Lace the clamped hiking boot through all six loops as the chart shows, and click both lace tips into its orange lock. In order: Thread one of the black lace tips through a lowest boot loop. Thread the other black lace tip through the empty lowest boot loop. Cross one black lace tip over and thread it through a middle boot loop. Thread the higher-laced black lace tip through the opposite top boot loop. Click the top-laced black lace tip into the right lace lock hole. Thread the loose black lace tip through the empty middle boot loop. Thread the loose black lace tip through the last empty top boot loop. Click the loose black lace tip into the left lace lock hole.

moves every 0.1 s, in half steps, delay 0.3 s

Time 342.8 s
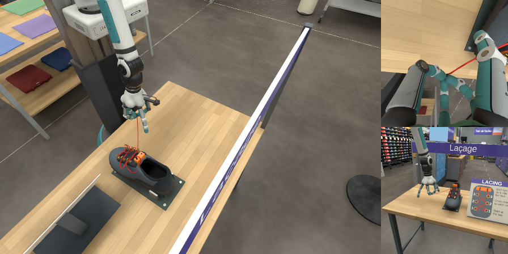C553 R443676399490599492404488474003t500491632i589471645m507508634r494508634l411471645e429520440

R496504512502500500500
hold
hold
hold
hold
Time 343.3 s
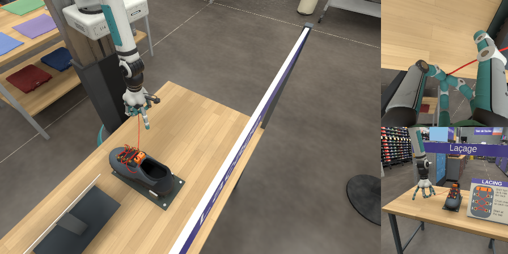C553 R442681409490599497404489473003t500491632i589471645m507508634r494508634l411471645e431522439

hold
R500500502
R503504505500502498500
R507512509501502496500
R512524514501504492500
R519532511502506490500
R524538488504504486500
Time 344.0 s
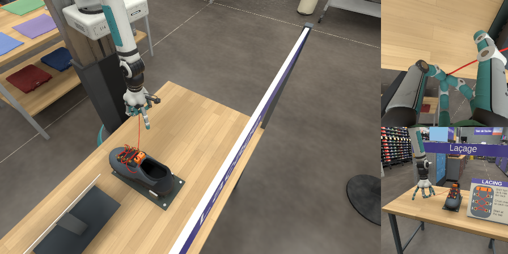C553 R443682409491600498404490474003t500491632i589471645m507508634r494508634l411471645e432523439

R527540458505502483500
R528540440503502482500
R527538433503502480500t500505496m496495495
R526538435503500480500m495495495r505494494
R526536437503500482500t500506496
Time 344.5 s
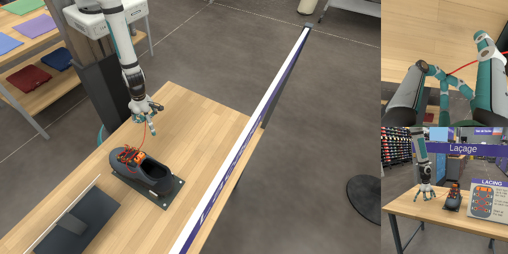C553 R449692405502600501403502477003t500491632i589471645m507508634r494508634l411471645e433531433

R522532451502502486500
R515530466502502488500
R506528487
R499526504t500504498m496496496r504495496
R496520512
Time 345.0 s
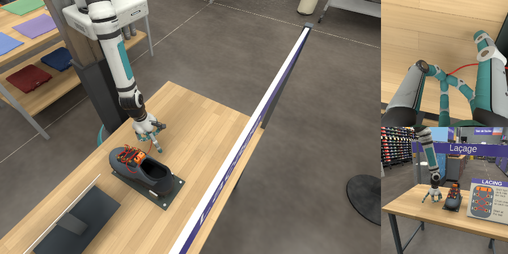C553 R457702389516599504404517479003t500491632i589471645m507508634r494508634l411471645e430545423

R496514510t500504497
R499506506500500498500r504495495
hold
hold
hold
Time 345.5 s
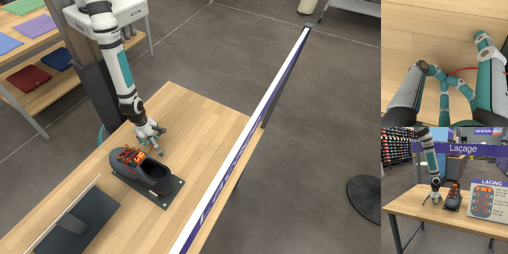C553 R457708390518598504404518479003t500491633i589471645m507508634r494508634l411471645e430551421

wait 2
R498502502499500506500t500502499m498498498r502498498
R500504502498500512500t500500501m500499500r500499500
R502504502496500515500t500499500m500501500r500501500
R500504502495500517500m501501500r499501500
R499504504497500520500t500498499
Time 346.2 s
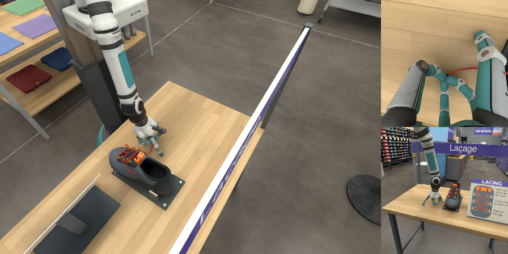C553 R457708390516599504404516479003t500491633i590471645m507508634r494508634l411471645e431551421

R500506502497500520500m501502500r499502500
Rt500495500i501500500m502504500r497504500l500501500
R498508502499500506500i511497494m501503499r498504499l492498496
Ri518494489l487496493
Ri515496490m500501499r500501499l487496492
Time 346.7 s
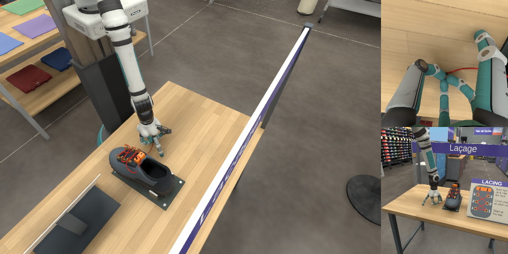C553 R457708390502600500402502478008t500489632i590471644m508509634r493509635l409470644e437551424

R497504504i515496488r500500499l482494485
Ri512497490l483495484
Ri506498495l488496489
R500498498l495498495
R503498496500498500500l502500502
